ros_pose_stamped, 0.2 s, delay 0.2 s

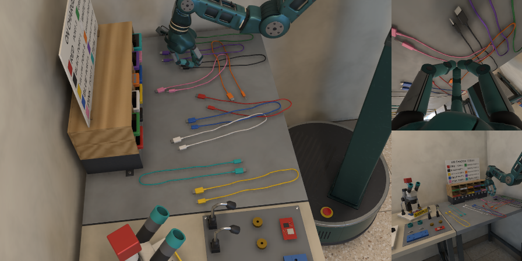R 473 212 78, -19 -24 -95, -59 -75 31, 4, tips 0 -10 152, 9 5 152, -9 5 153. Base. Camera -121 1105 1058, 35 -51 -78, -86 -50 -6
pose: {position: {x: 0.4734, y: 0.2120, z: 0.0778}, orientation: {x: 0.933, y: -0.325, z: -0.051, w: 0.147}}
gripper: {position: 0.0035}
thumb: {thumb_x: 0.0000, thumb_y: -0.0101, thumb_z: 0.1521}
index: {index_x: 0.0088, index_y: 0.0051, index_z: 0.1525}
middle: {middle_x: -0.0087, middle_y: 0.0050, middle_z: 0.1528}
base: {forward: 0.0000, left: 0.0000, turn_left: 0.000}

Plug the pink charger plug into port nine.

pose: {position: {x: 0.4885, y: 0.2333, z: 0.0804}, orientation: {x: 0.978, y: -0.122, z: -0.001, w: 0.166}}
gripper: {position: 0.0034}
thumb: {thumb_x: 0.0000, thumb_y: -0.0098, thumb_z: 0.1515}
index: {index_x: 0.0090, index_y: 0.0050, index_z: 0.1526}
middle: {middle_x: -0.0088, middle_y: 0.0049, middle_z: 0.1529}
